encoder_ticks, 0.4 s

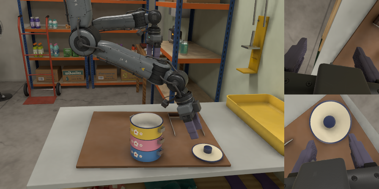R joints 0 -5 22 75 19 -48 2, 437 -429 102, 32 -29 -90, -67 -74 0, 65. L joints 9 -4 -21 92 -3 -103 24, 457 74 275, 0 0 -100, 0 -100 0, 94. Torso joints 740. Base. Camera -35 -1092 560, 33 87 -37, 94 -34 3
2047,1993,2301,2906,2260,1505,2075,65,2156,1999,1807,3098,2017,880,2324,94,740,0,0,2048

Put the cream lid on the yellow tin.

2127,2034,2329,2742,2217,1577,2100,65,2155,1999,1807,3098,2017,879,2324,94,740,0,0,2048
